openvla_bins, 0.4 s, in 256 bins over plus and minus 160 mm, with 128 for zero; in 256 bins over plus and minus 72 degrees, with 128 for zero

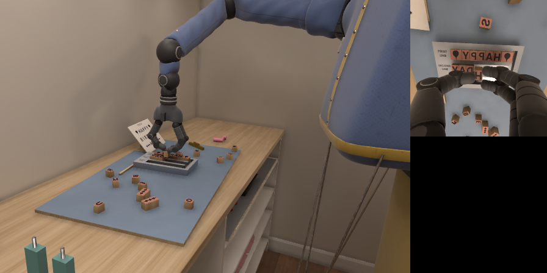R -142 52 1167, -5 96 27, 95 13 -27, 10, tips 0 -18 159, 15 15 161, -15 15 160. Base. Camera 455, 5 -96 -28

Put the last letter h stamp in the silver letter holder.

128 133 129 128 127 128 0 128 128 128 128 128 128 128 128 128 128 128 128
